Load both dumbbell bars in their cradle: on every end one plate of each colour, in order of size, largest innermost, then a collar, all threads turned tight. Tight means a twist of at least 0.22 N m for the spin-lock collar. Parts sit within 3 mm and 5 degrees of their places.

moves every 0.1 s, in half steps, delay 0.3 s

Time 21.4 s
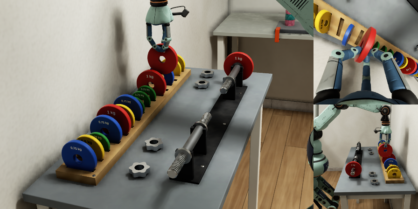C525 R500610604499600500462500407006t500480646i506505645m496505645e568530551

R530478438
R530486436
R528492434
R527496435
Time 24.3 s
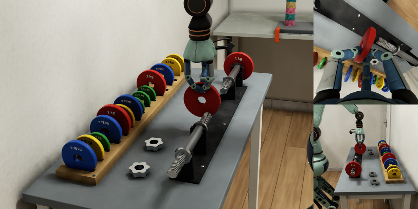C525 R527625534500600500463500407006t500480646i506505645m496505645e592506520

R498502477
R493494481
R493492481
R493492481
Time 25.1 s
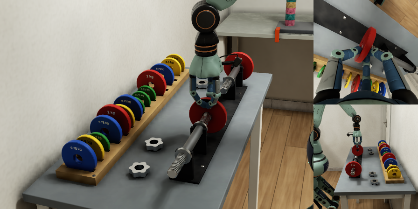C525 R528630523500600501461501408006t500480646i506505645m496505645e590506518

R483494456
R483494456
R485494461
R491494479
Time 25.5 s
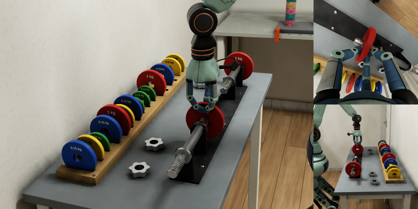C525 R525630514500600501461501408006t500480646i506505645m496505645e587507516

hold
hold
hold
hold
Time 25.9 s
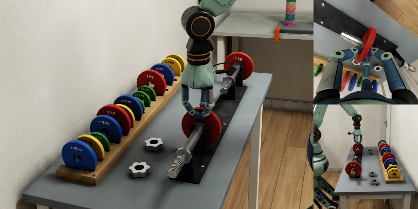C525 R522630508500600501461501408006t500480646i506505645m496505645e585508514

hold
hold
hold
hold
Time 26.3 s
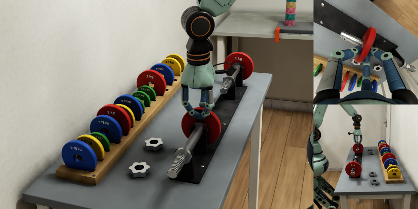C525 R522630508500600501461501408006t500480646i506505645m496505645e586508514

R503500500t500516493i483489488m517489488
Rt500500499i499500500m501500500
Rt500498500i502501500m498501500
Rt500496499i503502499m497502499
Rt500494500i510505500m489505500
Rt500494500m488505501
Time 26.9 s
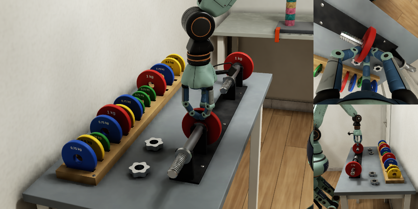C525 R522630508500600501461500408010t500478647i507506646m495506646e586508514

Rt500499500i508503501m489504501
Rt500505500i505501501m494501501
hold
hold
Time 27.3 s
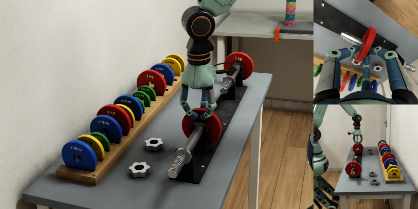C525 R522630508500600501461501408027t500472647i516510646m485511646e586508514

hold
hold
R499476501500502500500
R498452504500506500500t500495500i505503500m496503500
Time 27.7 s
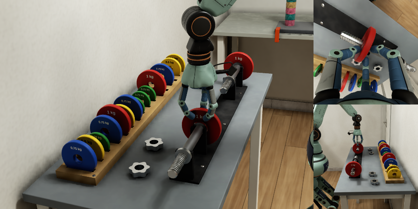C525 R522630508500600501461501408028t500477647i519511647m481511647e586508514

R494448517500522500500
R488460534500540500500
R482474548500550500500t500499500
R479484556500554500500m499500500
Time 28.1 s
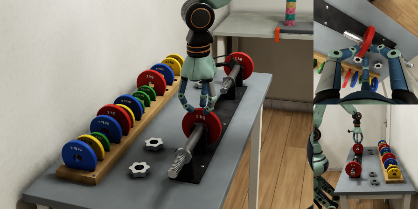C525 R522622510500600501454501411035t500474647i522513647m478513647e590506515

R478490560500558500500
R476492565500562500500
R476494565501560499500
R477496566503558500500
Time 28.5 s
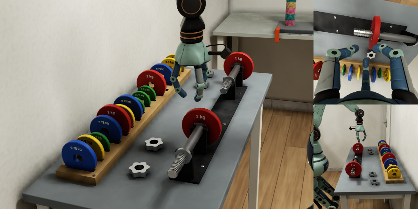C525 R517618521500600500423500436039t500472647i524514647m476514647e589507518

R477498563501558501500
R477498563500558500500
R475500569500562500500
R474502574503568500500
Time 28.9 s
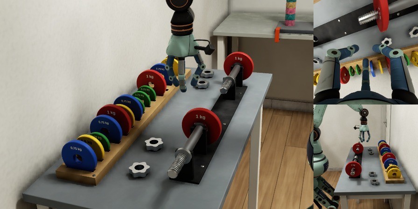C525 R512617536500600500403500477039t500472647i524514647m476514647e585509521

R476502573503568500500
R476502567501564501500
R476504565500560500500
R475504566500560500500
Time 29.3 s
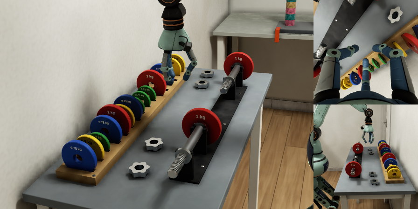C525 R507617551501600500403500525039t500472647i524514647m476514647e579513527

R474504572501564501500
R474506574503568500500
R476506570501564499500
R476506565500560500500
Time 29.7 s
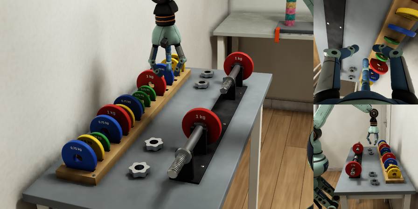C525 R501618566500600500426500567039t500472647i524514647m476514647e573518533

R477508563501558501500
R477508563501558501500
R477508563500560500500
R477510566500562500500
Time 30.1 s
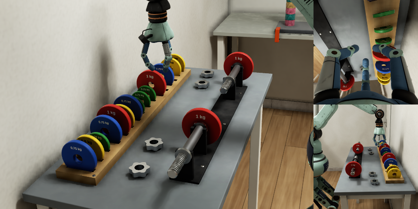C525 R496619581500600500464501593039t500472647i524514647m476514647e567526541

R477512563501558499500
R479512559503554500500
R482516551501548501500
R486516541500540500500
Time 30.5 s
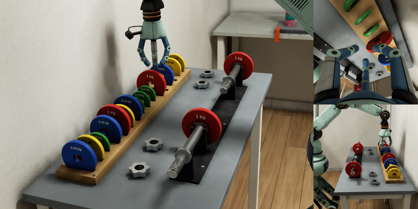C525 R491622595501600499509501600039t500472647i524514647m476514647e561536549

R492510524500524500500
hold
R500500500
hold
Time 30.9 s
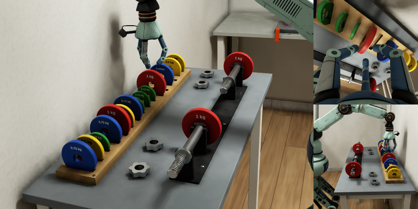C525 R488625603500600499537501593039t500472647i524514647m476514647e558544555

hold
hold
R501520501
R503540503t500505500i495497500m505497500
R501548504
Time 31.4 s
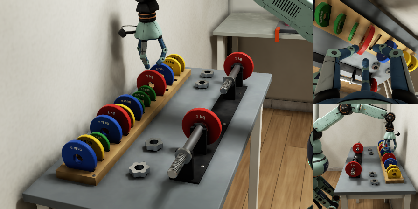C525 R488625604500600499537501593039t500472647i524514647m476514647e558544555

R500542503t500505500i495497500m505497500
R500524500t500505500i495497500m505497500
R501508499t500501500i495497500m505497500
Rt500499500i495497500m505497500
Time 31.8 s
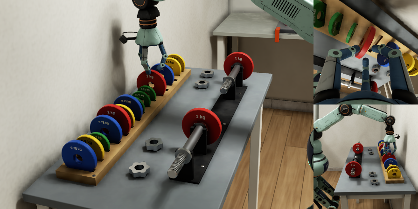C525 R489633604500600499537501593030t500477647i520511647m480511647e556547556

Ri495497500m505497500
Ri495497500m505497500
Ri494497499m505497499
Ri494497499m505497499
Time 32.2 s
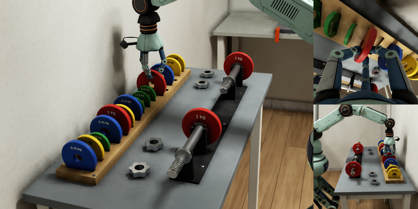C525 R489635604500600499537501593021t500477647i515508647m486508647e556547556

Ri495497499m501499499
Ri495497500
Rt500502500i499499500m500499500
Rt500513495i487492491m514492492
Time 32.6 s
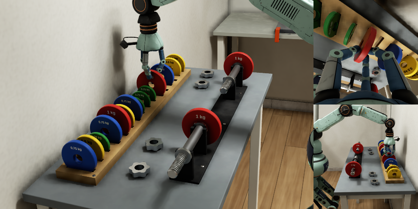C525 R489635604500600499537501593014t500476647i509506647m491506647e556547556

Rt500524488i475484478m526485480
Rt500530482i469480468m532481470
Ri470481470
Ri470481470
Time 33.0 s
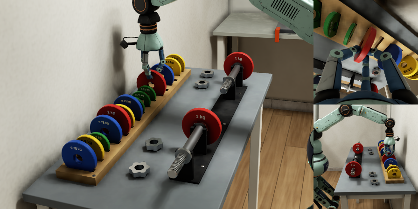C525 R489635604500600499537501593008t500478647i505505646m493505645e556547556

Rm530481472
hold
Rt500528484
R499496499
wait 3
R500468500
R503442497
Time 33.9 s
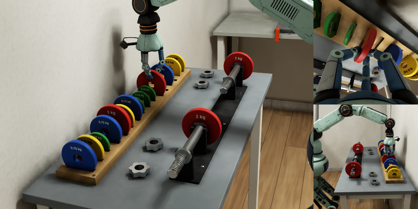C525 R489635604500600500537500593006t500480646i504505645m495505645e556547556

R519436485
R537448472
R549464464
R552476461
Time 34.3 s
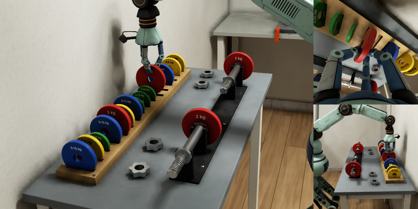C525 R490627603500600500537500593006t500480646i504504645m495504645e559542554

R550486460
R552486459
R553488460
R555488459
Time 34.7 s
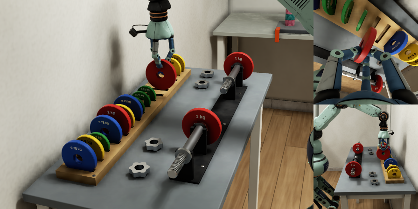C525 R501622595500600500537500593006t500480646i504504645m495504645e567529547

R556488457
R558488456
R562490455
R562492455
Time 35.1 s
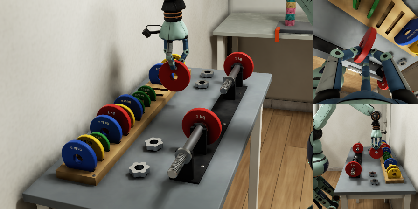C525 R512621586500600500537500593006t500480646i504504645m495504645e576519541

R558492456
R555494459
R555494459
R555494459
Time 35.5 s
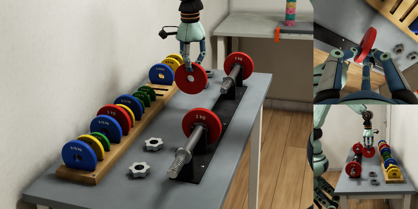C525 R525621576500600500537500593006t500480646i504504645m495504645e586511533

R552494461
R553496463
R553496463
R553498463
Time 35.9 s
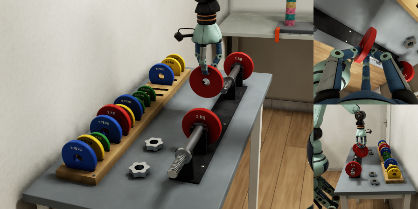C525 R537621568500600500537500593006t500480646i504504645m495504645e594506527

R547500468
R540502478
R523500489
hold
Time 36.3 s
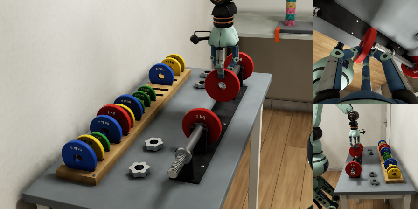C525 R548622560500600500537500593006t500480646i504504645m495504645e603503521

hold
hold
hold
hold
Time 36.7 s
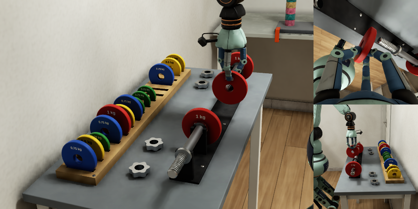C525 R551622559500600500537500593006t500480646i504504645m495504645e604502520

hold
R501496499
hold
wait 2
R491508517
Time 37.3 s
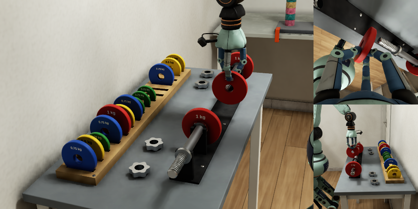C525 R551623558500600499537500593006t500480646i504504645m495504645e604502520

R481522532
R475528540499500501500
R478526541
R492514532499500501500
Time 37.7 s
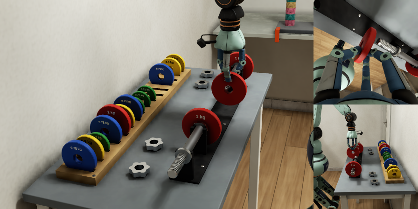C525 R549626562500600499537501593006t500480646i504504645m495504645e600504523

R504502524
R508494520
R508494517
R507494519
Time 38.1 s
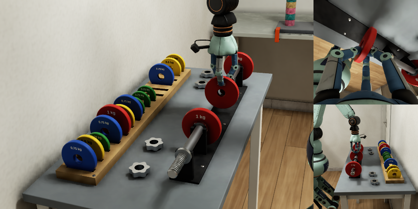C525 R547630569500600498537502593006t500480646i504504645m495504645e594506529

R509494521
R513492531
R516492540
R517492544
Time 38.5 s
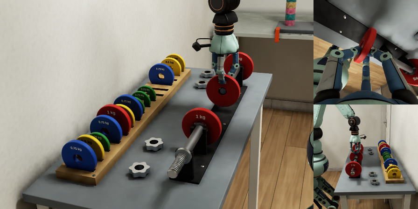C525 R549630573500600498537502593006t500480646i504504645m495504645e594507531

R519492546
R519492543
R516492537
R509490524
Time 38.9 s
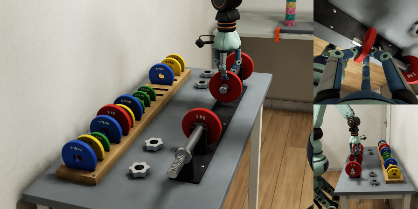C525 R552630583500600498537502593006t500480646i504504645m495504645e593508535

hold
hold
hold
R501500499t500515493i483489487m517490488
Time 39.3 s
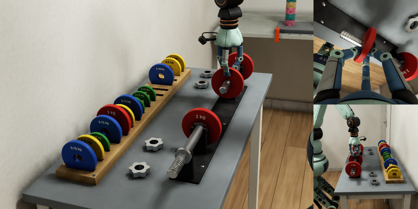C525 R555630588500600498537502593006t500480646i504504645m495504645e593509537

Rt500500499i499500500m501500500
Rt500498500i502501500m498501500
Rt500497500i503502500m497502500
Rt500495500i510505500m490505500
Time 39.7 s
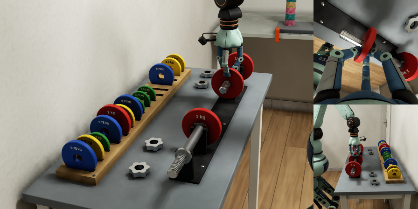C525 R555631588500600498537502593008t500478646i505505646m494505645e593509537

Rt500494500i512505500m490505501
Rt500498500m491504501
Rt500504500
Rt500506500
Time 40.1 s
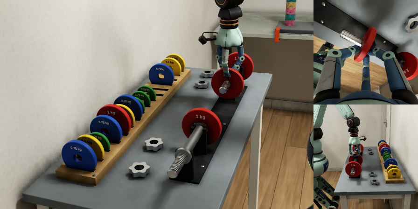C525 R555630588500600498537502593024t500473646i514509646m486509646e593509537

hold
Rm499500500
hold
hold
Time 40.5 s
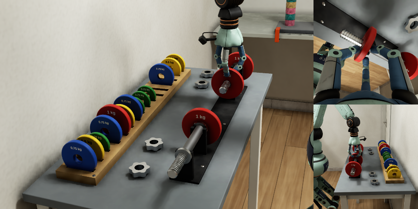C525 R555630588500600498537502593029t500477647i519511646m481511646e593509537

R497472500t500495500i505502500m495503500
R494446497
R479446487
R458460476t500499500
R445476472
R443484469
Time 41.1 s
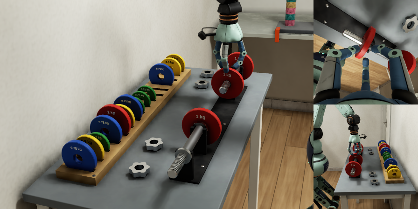C525 R554623587499600498537502593037t500473647i523513646m477513646e596507533

R440490466500500500500
R437494463
R433496462
R433496462
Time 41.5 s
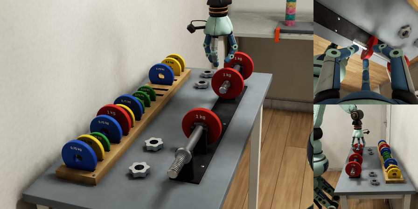C525 R542618581500600499537501593039t500472647i524513646m476514647e594507531

R437498466
R440500466
R436500465
R431502463500500500500
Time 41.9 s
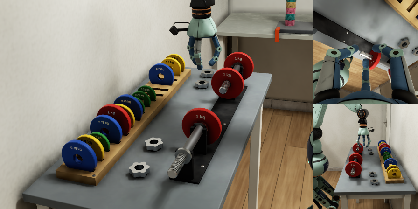C525 R528617572500600499537501593039t500472647i524513646m476514647e588509531

R430502462
R432502460
R434502463
R437504466
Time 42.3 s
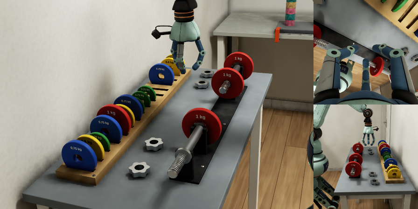C525 R513617564500600499537501593039t500472647i524513646m476514647e580513530

R434506463
R429506460501500501500
R429506460
R434506463
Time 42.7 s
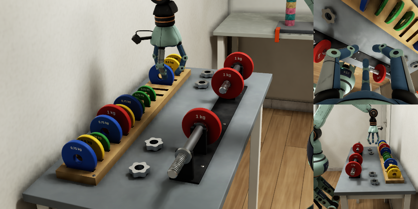C525 R499618556500600499537501593039t500472647i524513646m476514647e571518530

R440506466
R440506466
R438508465
R437510466500500500500
